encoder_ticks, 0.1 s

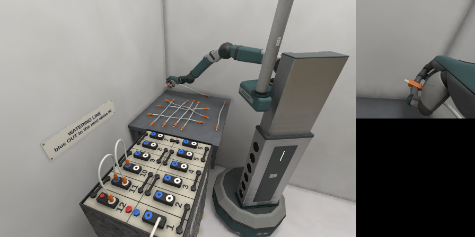R joints -48 78 60 -29 20, 588 627 926, 23 56 -79, 74 42 52, 2, tips 18 34 106, 18 58 107, 6 45 62. Torso joints 744. Base. Camera -805 645 1479, 84 -6 -54, -8 -100 -1
1501,2932,2729,1720,2273,2,18,34,106,18,58,107,6,45,62,744,0,0,2048

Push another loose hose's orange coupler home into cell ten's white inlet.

1500,2909,2772,1649,2172,0,18,40,102,20,47,101,6,45,62,744,0,0,2048
